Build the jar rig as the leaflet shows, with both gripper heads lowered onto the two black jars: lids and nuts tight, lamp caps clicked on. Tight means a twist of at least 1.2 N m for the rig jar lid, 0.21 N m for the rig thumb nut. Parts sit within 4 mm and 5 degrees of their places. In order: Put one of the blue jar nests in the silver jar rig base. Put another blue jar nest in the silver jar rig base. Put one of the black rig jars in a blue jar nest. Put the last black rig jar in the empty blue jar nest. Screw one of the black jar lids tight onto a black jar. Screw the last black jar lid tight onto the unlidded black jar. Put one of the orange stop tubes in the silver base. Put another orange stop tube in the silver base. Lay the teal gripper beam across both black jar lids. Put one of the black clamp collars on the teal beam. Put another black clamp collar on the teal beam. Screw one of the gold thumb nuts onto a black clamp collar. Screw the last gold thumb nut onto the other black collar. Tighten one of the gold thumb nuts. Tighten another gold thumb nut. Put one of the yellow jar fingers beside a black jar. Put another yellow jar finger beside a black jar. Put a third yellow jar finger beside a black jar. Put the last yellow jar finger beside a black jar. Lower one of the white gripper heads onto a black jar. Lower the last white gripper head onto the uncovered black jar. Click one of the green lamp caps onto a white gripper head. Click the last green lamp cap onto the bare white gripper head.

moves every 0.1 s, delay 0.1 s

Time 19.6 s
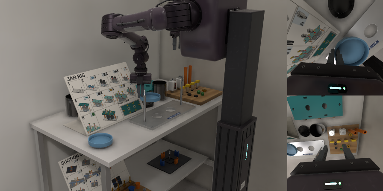C519 R554594734500600500566500575050e621506706 L499644650499600500599501488006e469543590

L545517522501495499500
L544517520501495500500
L534516515500496500500
L519516508500498500500
L507512502501499500500
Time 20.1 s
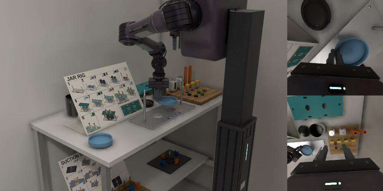C519 R554595734500600500566500575050e621506706 L523654661499600500600501498006e486553606

L502504500
hold
hold
hold
hold
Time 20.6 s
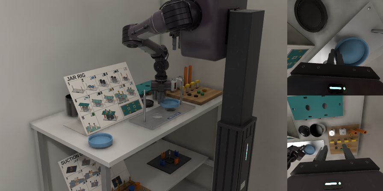C519 R554594734500600500566500575050e621506706 L525658662499600500600501499006e488555607

L500499498
L500499497
L500498497
hold
hold
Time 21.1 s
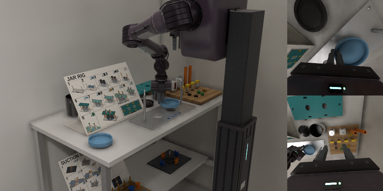C519 R554595734500600500566500575050e621506706 L525657662499600500600501499006e488555607

hold
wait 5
L501506499
L502513499
L502513499
L500510499
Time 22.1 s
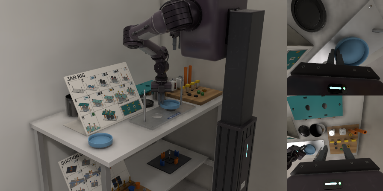C519 R554595734500600500566500575050e621506706 L525659662499600500600501499006e489556607

L500508499
L500507498
L500507498
hold
hold
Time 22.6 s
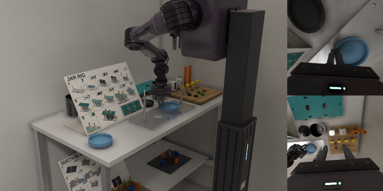C519 R554594734500600500566500575050e621506706 L525663662500600501600500499006e491558607

hold
L500505498
L500504498
L500502498
hold
L500502499
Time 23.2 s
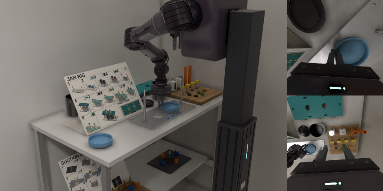C519 R554595734500600500566500575050e620506706 L525663662500600500600500499006e490558607

L500501499
L501501499
L501501498
L501502497
hold
L500502497
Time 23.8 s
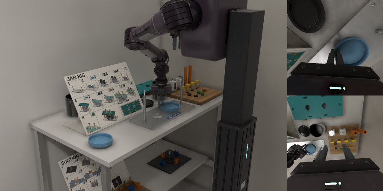C519 R554595734500600500566500575050e621506706 L525663662500600501600500499006e490558607

L499501496
hold
L498502497
L497502498
L497502499
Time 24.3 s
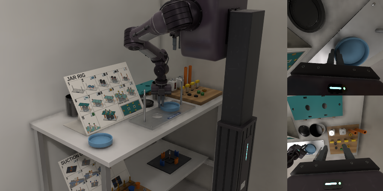C519 R554594734500600500566500575050e621506706 L525663662500600501600500498006e490558607

L497502500
L496502500
L497502501
L498502501
L500502500
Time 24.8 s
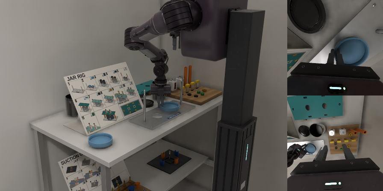C519 R554594734500600500566500575050e620506706 L525663663500600500600500498006e490558607

L501502500
L502501500
L503502499
L504502498
L505501496
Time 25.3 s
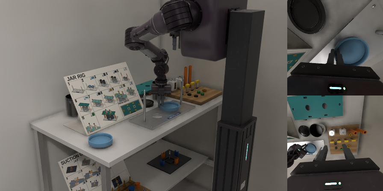C519 R554595734500600500566500575050e620506706 L525663663499600500600501499006e491558607

hold
L501502495
L499502495
L498501494
L499501497
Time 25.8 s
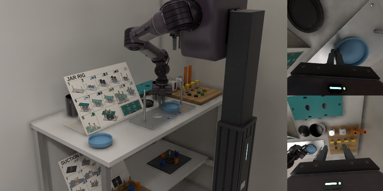C519 R554594734500600500566500575050e621506706 L526663662500600501600500499006e490558607

L501501500499499500500
L501500500500499500500
L500500499501499501500
L500502499501499502500
L500503500501500502500
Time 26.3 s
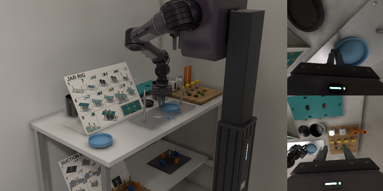C519 R554594734500600500566500575050e621506706 L526664662499600500600501500006e491558607

L499502499501500502500
L499502499501500502500
L499503499501500502500
hold
hold
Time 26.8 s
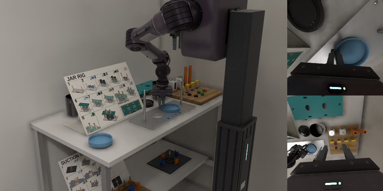C519 R554594734500600500566500575050e621506706 L526665662498600501600502499006e492559607

L499503498
L499502498501500501500
L499502498500500501500
L500499499500500500500
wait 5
L500500499500500500500
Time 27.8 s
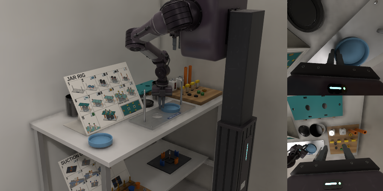C519 R554594734500600500566500575050e621506706 L526665662498600500600502499006e492559607

hold
hold
L500500499501500500515
L500500499500500500514
hold
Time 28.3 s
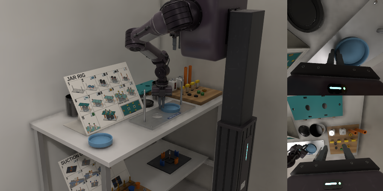C519 R554594734500600500566500575050e621506706 L526665662499600501600501499006e491559607

hold
hold
hold
L501495498
L500487497
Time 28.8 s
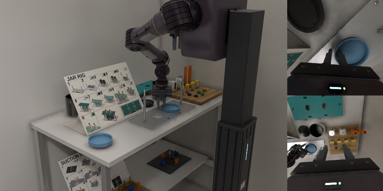C519 R554595734500600500566500575050e621506706 L526665662499600500600501499020e492559607

L494476493501500500506
L487465485
L480459477500500500500
L476460471
L474461469
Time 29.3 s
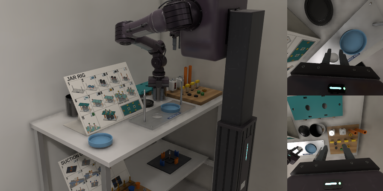C519 R554595734500600500566500575050e621506706 L519648655499600501600501499026e480551602

L474462469e472466475
L473465468e475465473
L470468465e477471466
L468475462499500499500e479471461
L466483460e481474457
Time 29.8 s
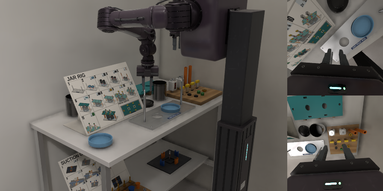C519 R554595734500600500566500575050e621506706 L503629638498600501600502499026e464535584

L464491459
L464499459
L465507459
L465513460
L465516461
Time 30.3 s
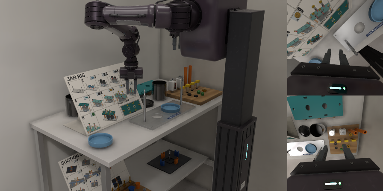C519 R554594734500600500566500575050e621506706 L483628616499600501600501499026e456527557

L465517460
L465517460
L466517461
L466517460
L466516461
